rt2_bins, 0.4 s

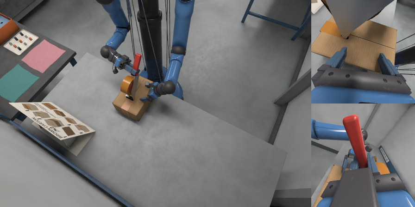R 386 -77 294, 59 80 -13, 66 -39 64, 26. L 441 -38 133, -26 -67 -70, -93 36 0, 94. Base. Camera 1047 75 1239, -43 -4 -90, 1 100 -5

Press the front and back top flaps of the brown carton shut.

0 128 128 128 128 128 128 254 145 118 128 128 128 128 0 111 138 128
